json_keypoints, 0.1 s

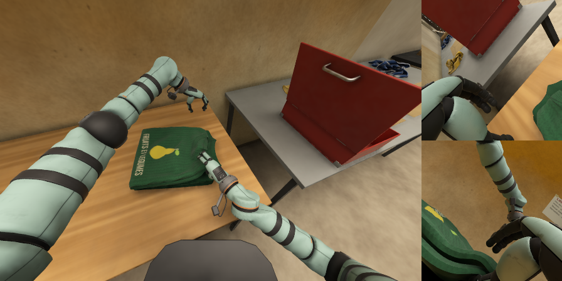R 420 29 96, 63 47 -62, 50 36 79, 44, tips 13 11 105, 18 68 105, 4 68 105. L 663 59 162, 0 0 -100, -29 96 0, 43, tips 12 -12 104, 18 -67 105, 3 -68 105. Base. Head 0 42. Camera 146 0 556, 64 0 -76, 0 -100 0
{"right": {"points": [344.6, -27.2, 170.4, 404.3, 17.6, 71.1, 436.3, 41.1, 121.9], "thumb": [12.6, 10.8, 104.6], "index": [17.7, 67.6, 105.4], "middle": [3.5, 68.1, 105.4]}, "left": {"points": [662.8, 59.3, 281.7, 653.6, 89.3, 161.7, 671.9, 28.8, 161.8], "thumb": [12.1, -11.7, 104.0], "index": [18.1, -67.4, 104.9], "middle": [3.3, -67.6, 105.1]}, "base": [0.0, 0.0, 0.000], "head": [0.001, 0.733]}

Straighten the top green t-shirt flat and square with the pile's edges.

{"right": {"points": [340.5, -22.7, 171.5, 402.1, 18.6, 71.8, 435.0, 41.1, 122.2], "thumb": [12.7, 10.6, 104.6], "index": [16.9, 67.5, 105.4], "middle": [3.5, 68.1, 105.5]}, "left": {"points": [662.8, 59.2, 281.7, 653.6, 89.4, 161.7, 672.0, 28.6, 161.7], "thumb": [12.2, -11.4, 104.0], "index": [18.1, -67.6, 105.0], "middle": [3.3, -67.6, 105.0]}, "head": [0.000, 0.731]}
